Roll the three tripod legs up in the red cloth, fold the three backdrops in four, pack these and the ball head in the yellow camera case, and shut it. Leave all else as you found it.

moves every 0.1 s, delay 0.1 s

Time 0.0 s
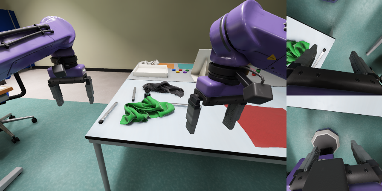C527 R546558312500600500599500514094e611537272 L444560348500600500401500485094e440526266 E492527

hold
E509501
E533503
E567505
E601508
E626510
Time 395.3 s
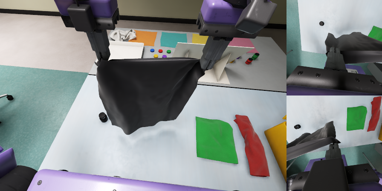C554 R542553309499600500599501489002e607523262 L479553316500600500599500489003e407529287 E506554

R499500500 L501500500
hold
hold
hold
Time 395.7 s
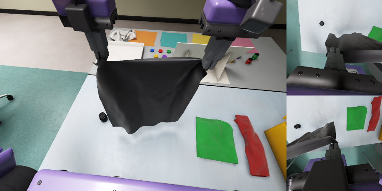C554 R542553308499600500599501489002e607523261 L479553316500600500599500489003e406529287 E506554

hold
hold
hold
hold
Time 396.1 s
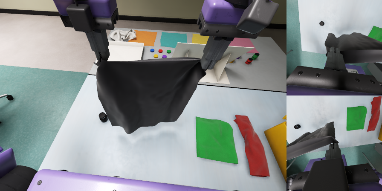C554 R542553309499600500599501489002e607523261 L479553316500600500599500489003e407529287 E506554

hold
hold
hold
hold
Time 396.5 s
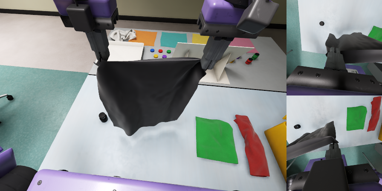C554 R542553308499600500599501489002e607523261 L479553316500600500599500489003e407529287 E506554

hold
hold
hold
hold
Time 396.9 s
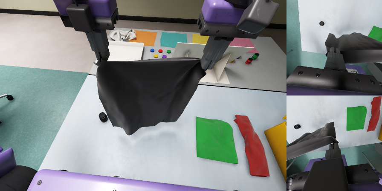C554 R542553309499600500599501489002e607523261 L479553316500600500599500489003e407529287 E506554

hold
hold
hold
hold
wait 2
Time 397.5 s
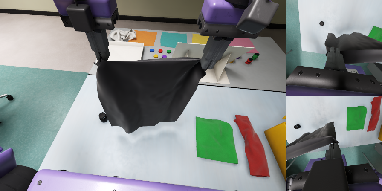C554 R542553309499600500599501489002e607523261 L479553316500600500599500489003e407529287 E506554

R501499502500499499500 L500500502
R502500504500498499500 L500500504
R502500508501496499500 L501500507501500500500
R503500512502493499500 L502501511502500500500
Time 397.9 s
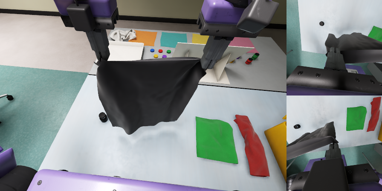C554 R542553309500600500599500490002e607523262 L479553316500600500599500489003e407529287 E506554

R504500517503490498500 L503501516503500500500
R506501521503487497500 L504501521504501500500
R507502526504484497500 L505501526504501500500
R507503529504482497500e498512518 L506502529505501500500
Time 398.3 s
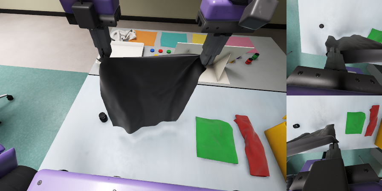C554 R543553314501600503600499499002e606524264 L480553321500600502599500489003e408530289 E506554

R507503531504482497500e498514520 L506503531505500500500
R508503531504481497500 L507504532505500500500
R508503532505482497500 L507504532505500499500
R507503532505481497500 L507504532505500499500
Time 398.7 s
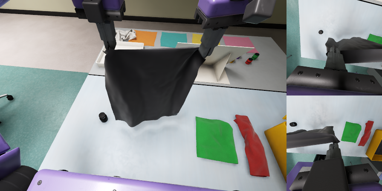C554 R545554323503600507598496519002e605528270 L482554330500600507599501488003e412531292 E506554

R507504532505481497500 L506504533506500499500e512512515
R507504532505481497500 L507504533506500500500e513512515
R508505533505482497500 L507505534506500500500
R508505534505482497500e497520519 L507505534505500499500
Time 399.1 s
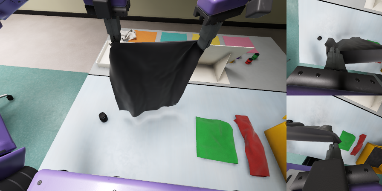C554 R547555334504599513591491539002e604532276 L484555341501599513599500489003e416534297 E506554

R508506534504481497500e496521519 L507506534505500499500
R507505534504481497500e495522519 L507505534506500499500
R507506534505481497500 L507505535506500499500
R508505534505482496500 L507506535506500499500
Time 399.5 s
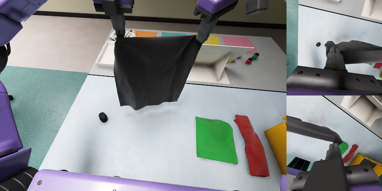C554 R550557345504598518581486557002e602538282 L486557351502598518599500489003e420538301 E506554

R508506535505482495500 L508506536506500499500
R508506536506483494500 L508506536507501499500
R508507536506483493500e488521517 L508507537508501500500e518515512
R508507537507483493500e487523517 L508508537508500499500e518516512
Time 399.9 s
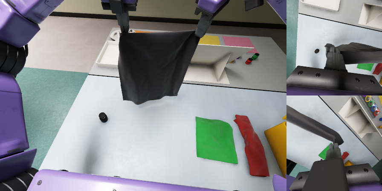C554 R552559356504597524567479571002e599544287 L489559363503597524599500489003e426541305 E506554

R509508537506483493500 L508509538508500499500e520516512
R509509538506483493500 L508509539508500499500
R509509538506483493500 L508509539508500499500
R508510539507483493500 L508510540508500499500
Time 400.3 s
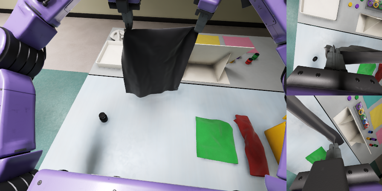C554 R555561368506595531550470581002e595551293 L491561375503595531599500489003e432546309 E506554

R508510539507483493500 L508510540508500499500
R508510539507483493500e484515510 L509511540508501499500
R509510538507484493500e484513509 L509511538507501499500
R508510536506485493500 L508510536507500500500
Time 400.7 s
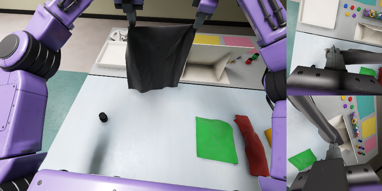C554 R558565381506592538532462587002e589556296 L494565388504592538599500489003e440549311 E506554

R506508531506487494500 L506508531506500500500
R505505525505489495500 L505506526506500500500
R503503518504492497500 L504504518
R502501511503495498500 L503503512
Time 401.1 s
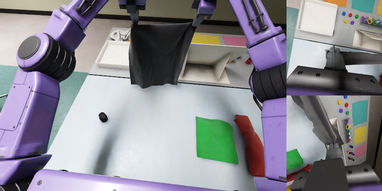C554 R561568391506590544515455588002e584558298 L496568398504590544599501489003e448550311 E506554

R501500506
R501500503501499499500
hold
R499499500
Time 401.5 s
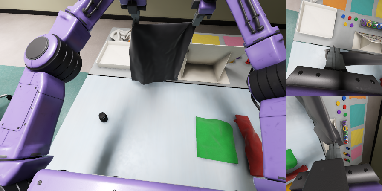C554 R561568395506588546510453588002e583558299 L496569402505589546599501489003e452550311 E506554

hold
hold
hold
hold
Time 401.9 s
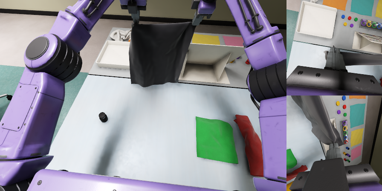C554 R561568395506588546510453588002e583558299 L496569402505589546599501489003e452550311 E506554

hold
hold
hold
hold
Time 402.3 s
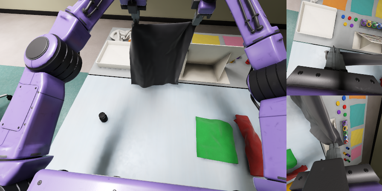C554 R561568395506588546510453588002e583558299 L496569402505589546599501489003e452550311 E506554

hold
hold
hold
hold
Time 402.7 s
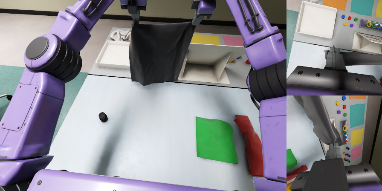C554 R561568395506588546510453588002e583558299 L496569402505589546599501489003e452550311 E506554

hold
hold
hold
hold
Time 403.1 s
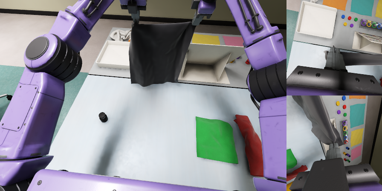C554 R561568395506588546510453588002e583558299 L496569402505589546599501489003e452550311 E506554

hold
hold
hold
hold
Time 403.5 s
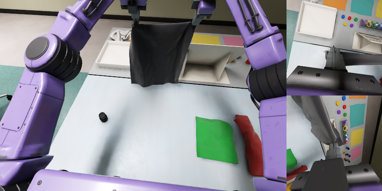C554 R561568395506588546510453588002e583558299 L496569402505589546599501489003e452550311 E506554

hold
hold
hold
hold
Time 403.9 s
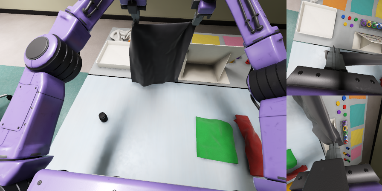C554 R561568395506588546510453588002e583558299 L496569402505589546599501489003e452550311 E506554

hold
hold
hold
hold
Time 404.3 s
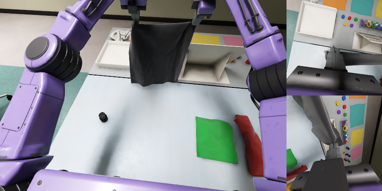C554 R561568395506588546510453588002e583558299 L496569402505589546599501489003e452550311 E506554

hold
hold
hold
hold
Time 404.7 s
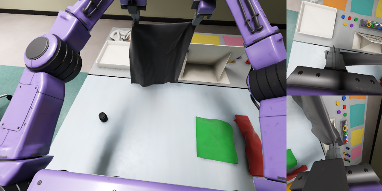C554 R561568395506588546510453588002e583558299 L496569402505589546599501489003e452550311 E506554

hold
hold
hold
R500502499 L500500499
R500504497 L500502498
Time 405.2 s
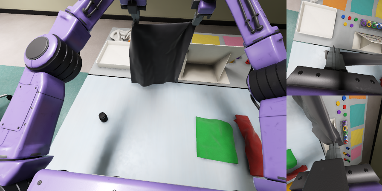C554 R561568395506588546510453588002e583558299 L496569402505589546599501489003e452550311 E506554

R499509495499500500500 L499504495499500500500
R499514492498500501500 L498507493
R497520489497499501500e514515499 L498509489498500500500
R497525486496499501500e516520499 L497512486497500500500e480510504
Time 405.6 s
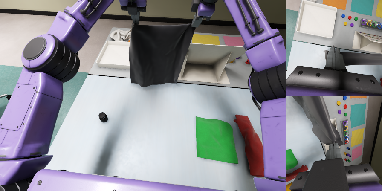C554 R561570394506589546510454588002e585559298 L496570401505589546599501489003e449551311 E506554

R496528483496499501500 L497515482496500500500
R496530480495500501500 L497517479495500500500
R496529477495500501500 L497518476494500500500
R496527475494500501500 L497518474494500500500
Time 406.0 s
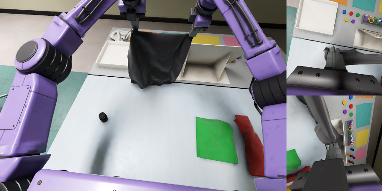C554 R560579389505590543510457590002e591566298 L495574396505590543599500489003e442554312 E506554

R497525473494500501500e518514494 L497519472493500501500
R497524471493499500500e517514493 L497519471493500501500e479509499
R497523470493499500500e518512491 L496519469493500501500
R497523469493500501500e517510492 L496520468493500501500
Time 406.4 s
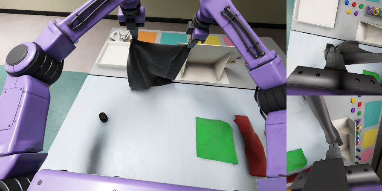C554 R559588380504593537511463592002e598571295 L495581387504593537599500489003e434557312 E506554

R497522468492500501500e517508491 L496519467493500501500
R496521466492500501500e517506490 L496519466492501501500
R496519465492500501500e516505490 L496520464492501501500
R496519465493500501500e517504489 L496520464492500501500
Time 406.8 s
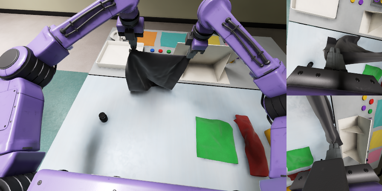C554 R557595370503595530511470595002e603574292 L493586377503595530599500489003e427559312 E506554

R496519465493500501500e516504489 L496520463493500501500
R496519464493500500500e515505489 L496520463493500501500
R496518463492500500500 L496520462493500501500
R496518463492500501500 L496520462493500501500
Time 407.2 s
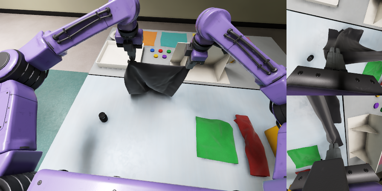C554 R556601359502597523511477597002e609576288 L492593365503597523599500489003e421560310 E506554

R496518463493500501500 L496520462493500500500
R496518464493500501500 L496520462492500500500
R496518464493500501500e512504489 L496519463492500501500
R496518465492500501500e510505490 L496520463492500501500
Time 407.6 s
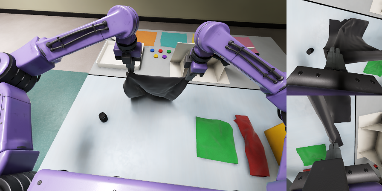C554 R555606348502599517511483598002e614576284 L491599354502598517599500489003e415561308 E506554

R496519465492500501500e510506490 L496520464493501501500e489507496
R496519466492500501500e509505490 L496520465493501501500e489508496
R496520466492500501500e509506490 L496520465493501501500e490509496
R496519467492500501500e508506491 L496520466492500501500
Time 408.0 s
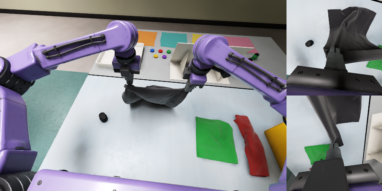C554 R553613335501600508511492599002e617578281 L489606341501600508599500489003e411563307 E506554

R497520467492500501500 L496520465492500501500
R496520467492500501500 L496520466492500501500
R496520467492500501500 L496520466492500501500
R496520467492500500500 L496521466492500501500
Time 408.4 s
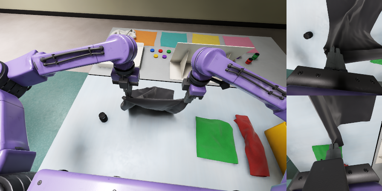C554 R552620325499600500511500599002e620580278 L488613330500600500599500489003e408565305 E506554

R497519467492500500500e507507491 L496521466492500501500
R497520468492500501500e506509491 L496520466492500501500e492511497
R497520467492500501500e505511491 L497520466492500501500
R496519468492500501500 L496519466492500501500
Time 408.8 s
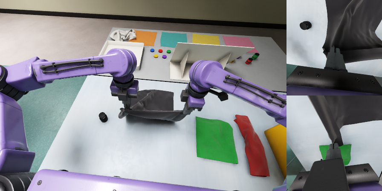C554 R551626314499600491511509599002e622582275 L487620319499600492599500489003e406567304 E506554

R496518467492500501500 L496520465492501501500
R496518467492500501500 L496519465492501501500
R496518466492500501500 L496519465492500501500
R497517467492500501500 L496518465492500501500e496512498
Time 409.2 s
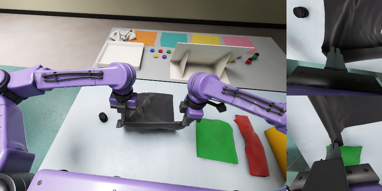C554 R550633303498598483511517598002e624585272 L486626308498599483599500489003e404571303 E506554

R496516467492500501500 L496517465492500501500e495513497
R496515466491499501500 L496516464491500501500
R496514467491499501500e502510493 L496515466491500501500
R497513469491500501500e502510493 L497514467491500501500
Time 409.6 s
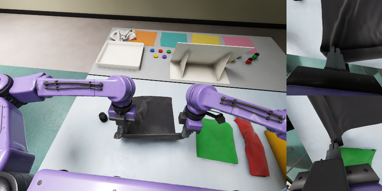C554 R548638293497597474511526596002e625587269 L484632296497597475599500489003e403574303 E506554

R498511473492500501500 L497511472492500500500
R498508478493500500500 L498509477493500500500
R498505484495500500500 L498506484495500500500
R498503490 L498504489
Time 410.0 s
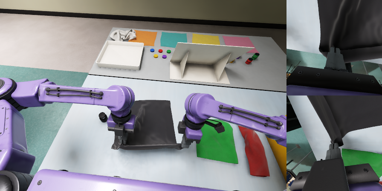C554 R548641284496594466510534594002e626590267 L484636287496594467599500489003e402577302 E506554

R499502495
hold
hold
hold
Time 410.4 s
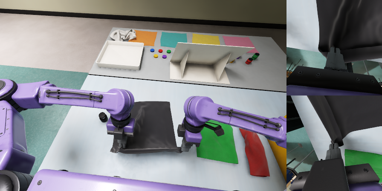C554 R547643281496593463510537592002e626590267 L483637284496593463599500489003e402578302 E506554

L500500500
hold
R500499501 L500499502
R500498503501500500500 L500498504
R500495507502500500500 L500495509502500500500
R500493512504499500500 L499493513504500500500
R500491517506499500500 L499491519506500500500
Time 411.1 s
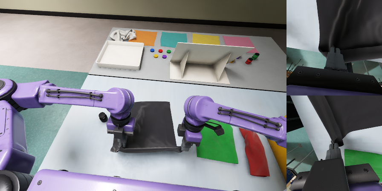C554 R547642282496593464510536593002e626590267 L483636285496593464599500489003e402577302 E506554

R499490522508498500500 L498491524508499500500
R499490526509498499500e497497507 L498491529509499500500e497494499
R498491529510498499500e494499509 L498492532510499500500e497496499
R498493531510499499500e493501509 L497494534510499499500
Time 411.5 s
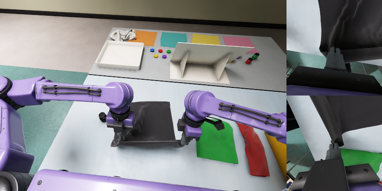C554 R547639288497596471509529595002e625588269 L483634292497596471600500490003e401575302 E506554

R498496531510499499500 L497496535511499499500
R497500531510498500500 L496500534510498499500
R497503531509498500500 L496504534509498500500
R496506531508498500500 L496508533508498500500
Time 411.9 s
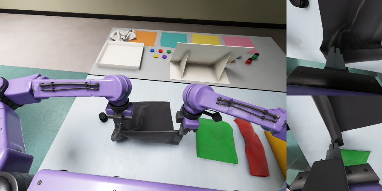C554 R546638298498598482508518598002e623588272 L482632303498598482600501492003e400574301 E506554

R496509531508498499500 L496512533507498500500
R496512531508498499500e490512508 L495514533507498499500e498511498
R496514530508498499500 L495516533508498499500
R496515529508498499500 L495518532508498499500
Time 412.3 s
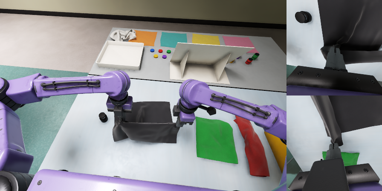C554 R545640308499600490505510599002e620590275 L481635314498599490600501494003e400575301 E506554

R497515528507498499500 L496518531508498499500
R497516527506498500500 L497519530
R498516526504498500500e490513505 L498518529504499500500
R498516525e489514505 L498519527502499500500
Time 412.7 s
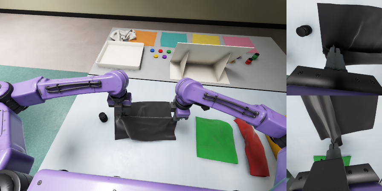C554 R544645318500600498503502600002e617594278 L479641324500600498600500497003e400579300 E506554

R498517524501498500500 L498520526
R498518523 L498522525501498500500e507514503
R498519522501498500500 L498523525e508515503
R498519521 L499522524
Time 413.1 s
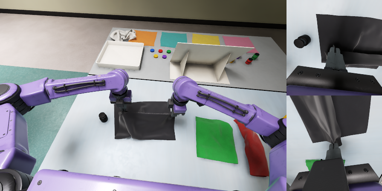C554 R543650326500600499501501600002e613598280 L479648333499600499600501498003e402582302 E506554

R499518520 L499521522500499499500
R499517516500499500500 L500519518
R500514513 L499516514501499500500
R500510509 L500512510501499500500
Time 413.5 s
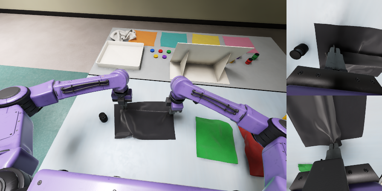C554 R543657332500600499500501600002e609601281 L478655340500600499600500499003e405587303 E506554

R500506506 L500508506
R500503503
hold
hold
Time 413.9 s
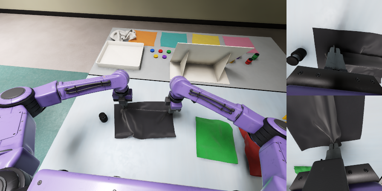C554 R543660335500600499499501600002e608602282 L478659343500600500600500500003e406588303 E506554

R500500500
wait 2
R500501502 L500501502
R500502504 L499502503500499500500
R500504507501499500500 L498504506
R500506510e494506502 L497507509500498500500
